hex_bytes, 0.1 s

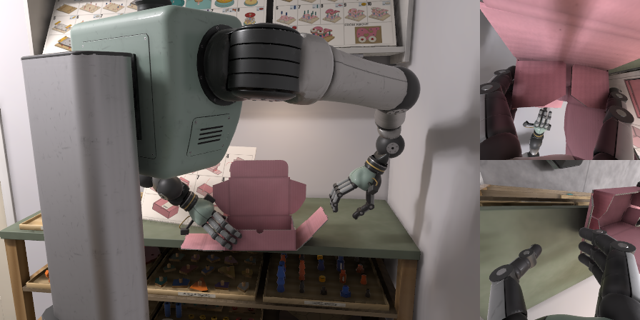R 316 397 1118, -46 87 17, -89 -46 -4, 57, tips 0 -38 145, 23 37 146, 0 37 147, -23 37 146. L -38 468 1132, 76 64 8, -11 1 99, 126, tips 0 84 141, 23 -67 147, 0 -70 147, -23 -70 146. Base. Camera 508, 0 21 98, 100 2 0

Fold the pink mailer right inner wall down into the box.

81D7E48D37DB7F88028AC8008008008008008008008008008008008008008008008008008000AC800800800800800800800800800800800800800800800
